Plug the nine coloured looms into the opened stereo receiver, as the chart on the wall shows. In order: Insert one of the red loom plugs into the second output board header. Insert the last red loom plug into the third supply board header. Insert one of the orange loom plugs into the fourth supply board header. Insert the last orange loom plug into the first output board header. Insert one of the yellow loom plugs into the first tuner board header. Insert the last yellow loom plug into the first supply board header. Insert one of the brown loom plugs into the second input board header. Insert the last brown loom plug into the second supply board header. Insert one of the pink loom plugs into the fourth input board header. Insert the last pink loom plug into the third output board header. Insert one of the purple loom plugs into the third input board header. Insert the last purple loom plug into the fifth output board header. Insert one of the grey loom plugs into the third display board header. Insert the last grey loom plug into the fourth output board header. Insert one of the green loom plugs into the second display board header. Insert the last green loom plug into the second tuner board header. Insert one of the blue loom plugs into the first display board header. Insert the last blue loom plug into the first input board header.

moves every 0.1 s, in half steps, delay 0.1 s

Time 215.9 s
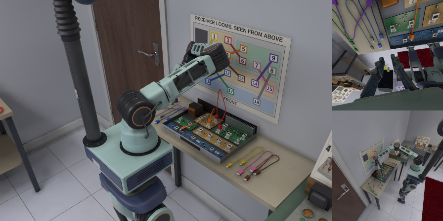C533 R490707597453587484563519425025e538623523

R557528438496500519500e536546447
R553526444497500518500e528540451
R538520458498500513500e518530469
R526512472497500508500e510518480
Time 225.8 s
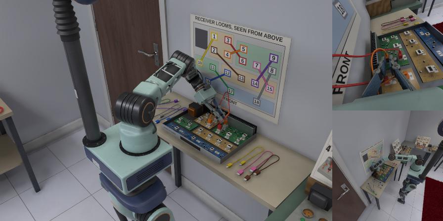C533 R555732584552560440424500435011e505640555

R501514498
R501518498
R501524498
R501524498
R501520498
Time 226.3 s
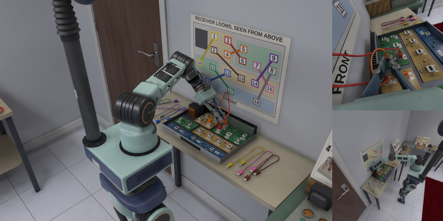C533 R555733584552560440424500435011e505641556

hold
hold
R501518498
hold
R501520498
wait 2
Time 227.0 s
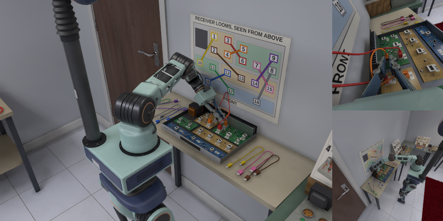C533 R555734584552560439424500435011e505642556

R501510498
R501500498503498502510
R501498498502500501507
hold
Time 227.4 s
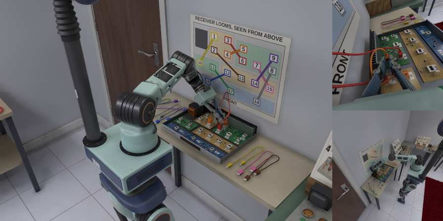C533 R555734584552561440425500434015e505640556

hold
R498498503
R487482515
R475462531
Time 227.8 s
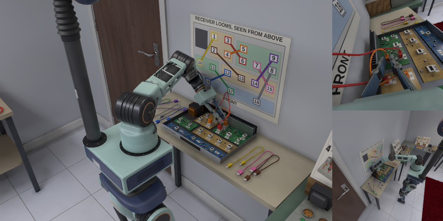C533 R555733584552561440424500435018e505640555

R465440541
R462426546
R462418546e473480510
R465410541
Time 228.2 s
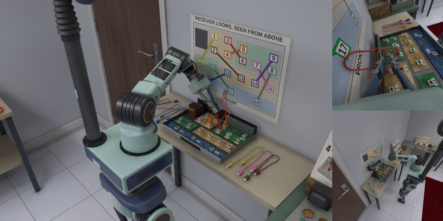C533 R547719594552561440425500434018e500636558

R476400527
R485402514
R489412512
R491432513499500502500
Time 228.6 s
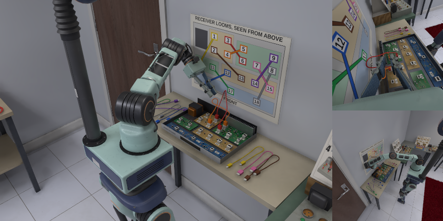C533 R542698599552561440425500434018e496627559

R494460508
R498478503
hold
hold
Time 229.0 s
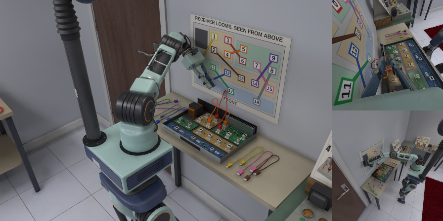C533 R541690601551562440425499434018e494623558

hold
R500500500
hold
B497496500
B492489500
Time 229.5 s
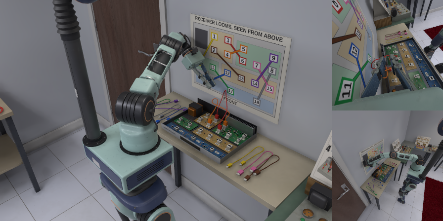C533 R541690601552561440425499434018e494623559

B486480500
B482474500
B480471500
B478469500
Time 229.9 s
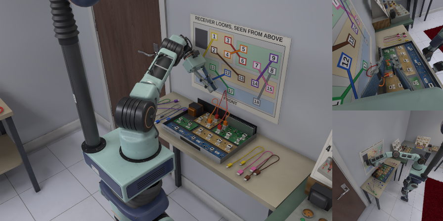C533 R542690590552561440425499434018e495623550

B479470500
B481473500
B485479500
B490486500
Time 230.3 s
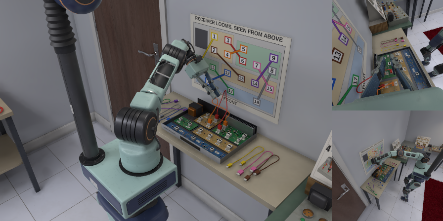C533 R543690574552561440425499434018e496623534

hold
hold
hold
hold
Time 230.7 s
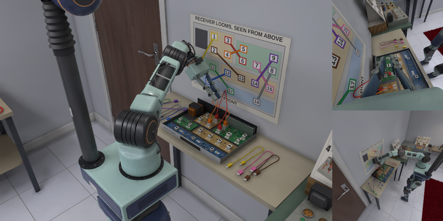C533 R544690572552561440425499434018e497623529

hold
hold
hold
R501498488500494510503
R500496476501488518500
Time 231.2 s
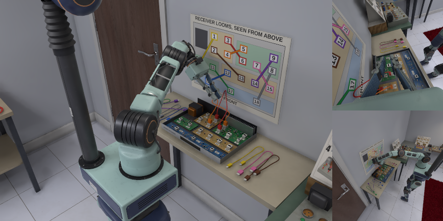C533 R544690572552561440425499434018e497623530

R501492464504484525500
R499492460504482532500
R501492458503482534500
R501492458503482534500
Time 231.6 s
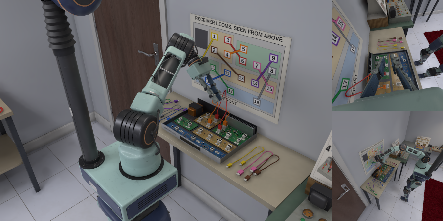C533 R544689565546571447434488426021e505607520

R501492458503482534500
R499494460504482532500
R502496460504480532500
R501496458503480534500
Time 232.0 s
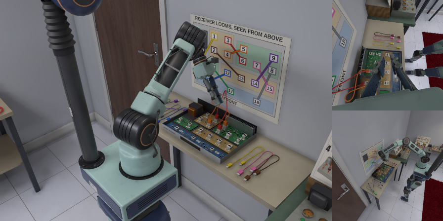C533 R544687556535582454450475417021e513594507

R502498460503482534500
R503502462504482532500
R504506461504482532500
R504510461503482534500
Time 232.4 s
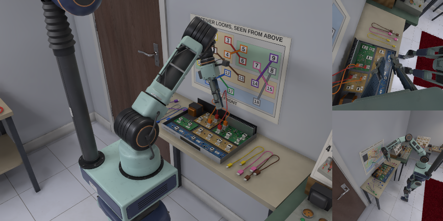C533 R544687547521590461471467410021e520588495

R507514463503482534500e543510455
R507518463503480534500e545516456
R507522463503480534500
R507524466502480531500
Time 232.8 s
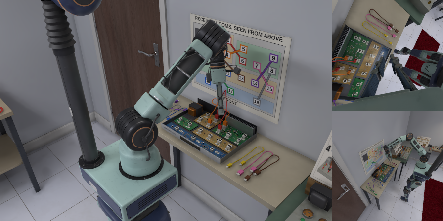C533 R546690539503593464493465407021e529588484

R507528466502482531500
R510530465504482532500
R512534467504480532500
R511540468502480531500
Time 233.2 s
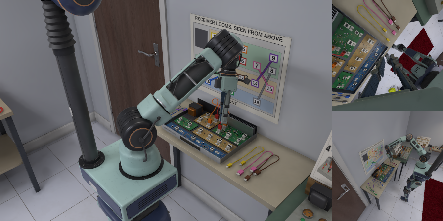C533 R547696531485593465515468407021e537595477

R512542469502482531500
R512546469504482532500
R512546469504480532500
R512546469502480531500
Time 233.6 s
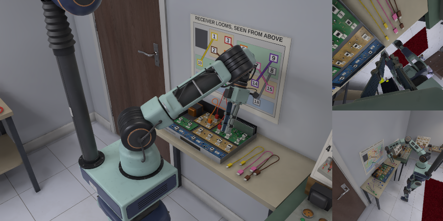C533 R550705524469588464536476410021e545607474

R514546471502480531500
R515546469502480531500
R514544471503482530500
R512542474503484527500
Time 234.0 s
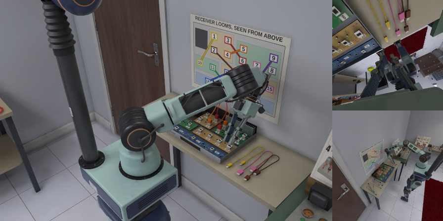C533 R553715518454579460553488416021e550622474

R508532479502486521500
R505522486502490514500
R503510492501494506500
R501504498499498502500
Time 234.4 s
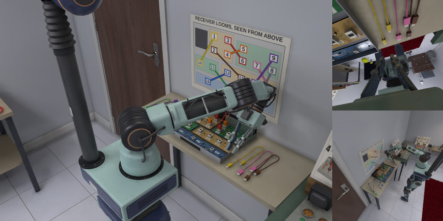C533 R555722513445571456563500422021e551634476

hold
hold
R500498500
hold
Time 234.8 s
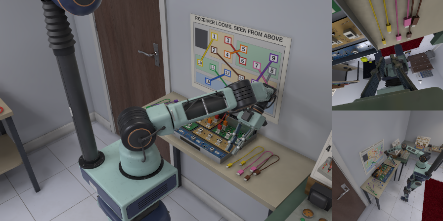C533 R555723513445570455563500423021e551635477

hold
hold
R500522500500502500503
R500542500500504500500
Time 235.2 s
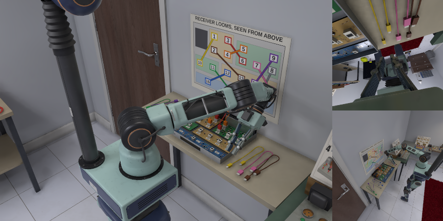C533 R555723513445571455563500422021e551635477

R498554499
R498552499
R500542500e497534500
R500530500501502498500e501524498
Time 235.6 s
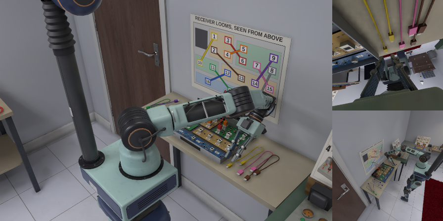C533 R555734513444570456562500421024e550642479

R500516500
hold
hold
hold
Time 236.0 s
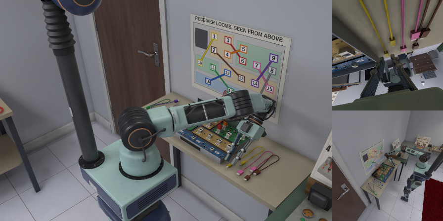C533 R555737513444571457561500421024e550646479

hold
R498508499
R497516498
R498520499
R499516502
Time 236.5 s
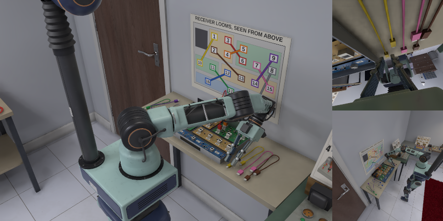C533 R555738513444571457561500421024e550646479

R499508502
hold
R500500500500502500476
hold
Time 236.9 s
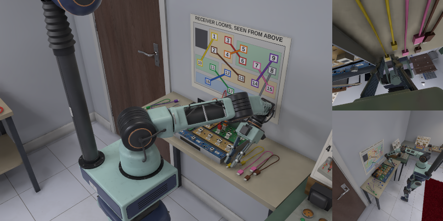C533 R555741513444571457561500421024e550648479

R500500500500500500500
hold
hold
hold
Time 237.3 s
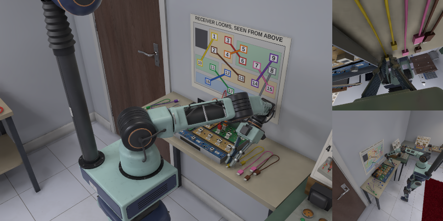C533 R555741513444571457561500421012e550648479

hold
hold
R500472500
R500444500
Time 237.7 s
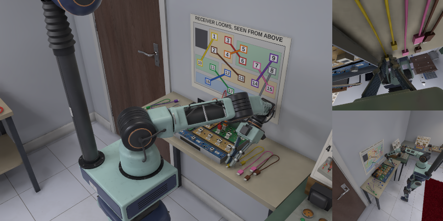C533 R555740513444571457561500421012e550648479

R503424500502500497500
R504416498505500494500
R504406498510498490500
R507402497513498485500e501402444
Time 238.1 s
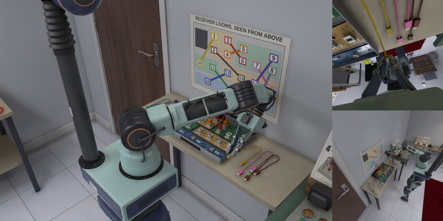C533 R555723513447574459561500421012e552635474

R508400499515498483500
R508398499516498482500
R508398499516498482500
R507398497516498482500
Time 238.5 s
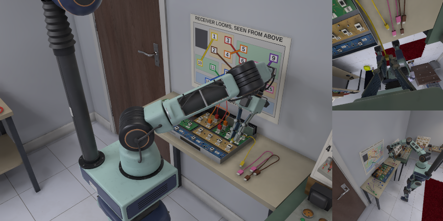C533 R557701512460586468563500422012e550612462

R508398499516498482500
R508398499517498480500e459422448
R508398499517498480500
R507398497517498480500
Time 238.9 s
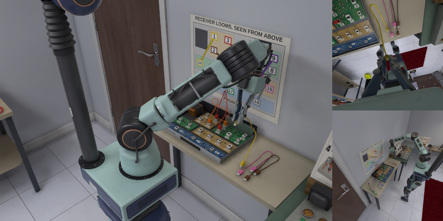C533 R559679512474594479564500423012e542592451

R499398504516498482500
R493402510516498482500
R480404520516498482500
R464410529515498483500
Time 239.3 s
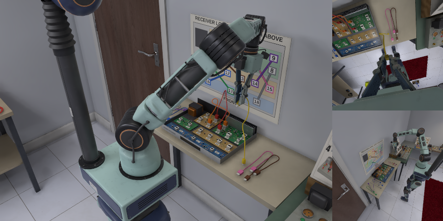C533 R558657513489599491565500424012e529577442

R446426540511498485500
R435444549508498489500e454466506
R426464555505498494500e467476515
R421478558504498498500
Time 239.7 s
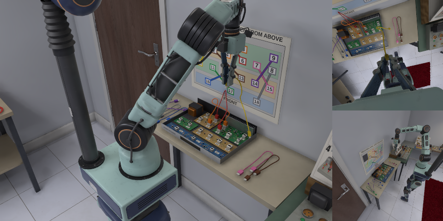C533 R546642522500600499567499425012e515566441

R418488562503500500500
R415496562
R418500559
R415500559
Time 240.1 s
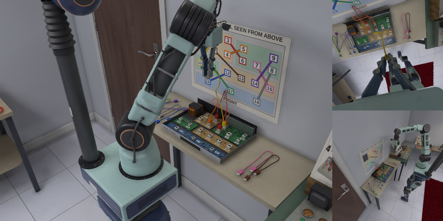C533 R527640535501600500567499426012e510563448

R415500559
R417500561
R418500559
R418500559
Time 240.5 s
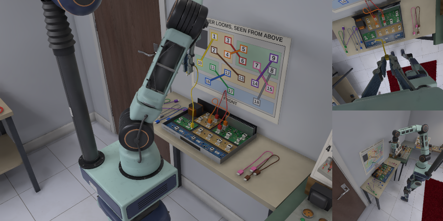C533 R509640548500600499567499425012e508562459

R420500556
R428500552
R446500540
R463500527
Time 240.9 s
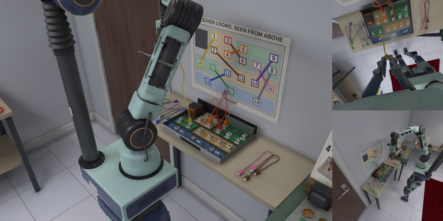C533 R492640560500600499567499426012e506564471

R481500513
hold
hold
hold
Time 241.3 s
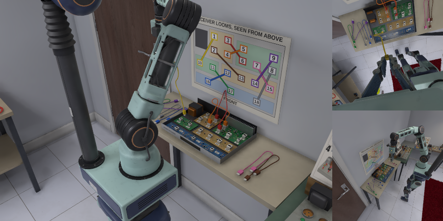C533 R488640562500600500567500425012e505565476

hold
hold
hold
hold
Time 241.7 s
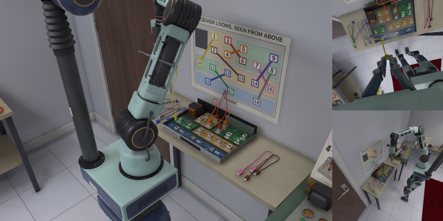C533 R489640562500600500567500425012e505565475

hold
hold
hold
hold
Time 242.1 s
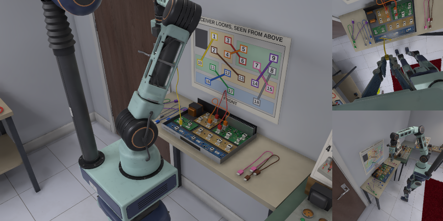C533 R489640562500600500567500426012e505565475

hold
hold
hold
hold
